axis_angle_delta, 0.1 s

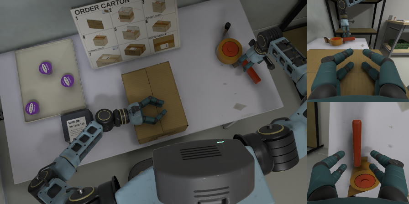R 428 -482 78, -1 1 -100, -22 97 1, 57, tips 19 -37 131, 19 36 131, -19 37 131, -19 -36 131. L 338 -43 151, -7 -98 -18, -100 7 0, 20, tips 18 18 131, 19 -18 131, -19 -17 131, -19 17 131. Base. Camera 95 69 1250, 24 -8 -97, -32 -95 0

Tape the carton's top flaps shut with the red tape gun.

right position: 0.1 0.0 -0.4; rotation: -0.98 -0.13 -0.15 0.5; gripper: 5.8; thumb: 0.0 0.0 0.0; index: 0.0 0.0 0.0; middle: 0.0 0.0 0.0; ring: 0.0 0.0 0.0
left position: 0.1 0.0 -0.1; rotation: -0.94 -0.26 0.23 0.1; gripper: 2.0; thumb: 0.0 0.0 0.0; index: 0.0 0.0 0.0; middle: 0.0 0.2 0.0; ring: 0.0 -0.2 -0.1
base: 0.0 0.0 0.0
